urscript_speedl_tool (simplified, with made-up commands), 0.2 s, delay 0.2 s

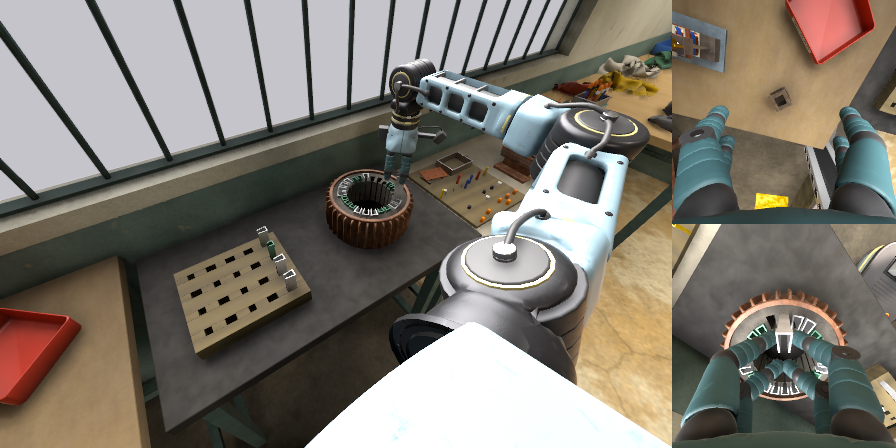R 147 418 567, 0 100 0, -21 0 -98, 10, tips 18 -13 131, 19 14 131, -19 5 131, -19 -7 131. L -539 306 -1, 0 100 0, 66 0 75, 112, tips 19 66 131, 19 -66 131, -19 -66 131, -19 66 131. Base. Head -49 46. Camera 593, 0 72 69, 100 0 0

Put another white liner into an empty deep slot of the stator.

right: speedl(in_tool([0.000, -0.001, -0.054, 0.00, 0.00, 0.00]), a=5)
right: rq_move(198)
right: set_thumb([0.000, -0.031, 0.004])
right: set_index([0.000, 0.034, 0.002])
right: set_middle([0.000, 0.059, 0.002])
right: set_ring([0.000, -0.051, 0.004])
left: speedl(in_tool([0.000, 0.000, 0.000, 0.00, 0.00, 0.00]), a=5)
left: rq_move(0)
left: set_thumb([0.000, 0.000, 0.000])
left: set_index([0.000, 0.000, 0.000])
left: set_middle([0.000, 0.000, 0.000])
left: set_ring([0.000, 0.000, 0.000])
set_base([0.000, 0.000, 0.00])
set_head([0.00, 0.00])
